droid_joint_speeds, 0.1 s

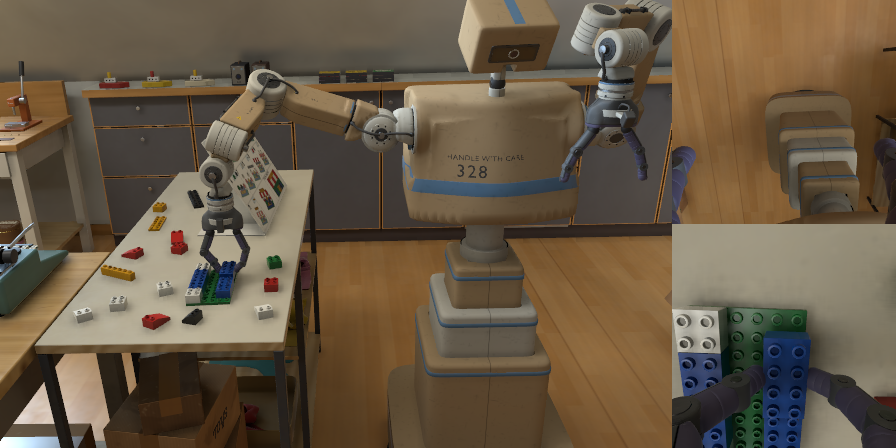R joints 5 112 -26 88 -65 23 -5, 236 -650 37, 0 0 -100, -5 100 0, 25, tips 0 -20 146, 0 21 146. L joints 155 -1 -129 77 -73 67 -114, 388 129 292, 0 0 -100, 0 -100 0, 126, tips 0 75 146, 0 -74 147. Torso joints 373. Base. Camera 1535 -359 666, -93 -2 -38, -1 100 -3

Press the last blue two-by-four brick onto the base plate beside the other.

[0.07, -0.04, -0.06, 0.08, 0.05, -0.11, 0.06, 0.92, 0.000, 0.000, 0.000, 0.000, 0.000, 0.000, 0.00, 0.00, 0.00, 0.00, 0.00, 0.00, 0.00, 0.00, 0.000, 0.000, 0.000, 0.000, 0.000, 0.000, 0.000, 0.000, 0.000, 0.00]
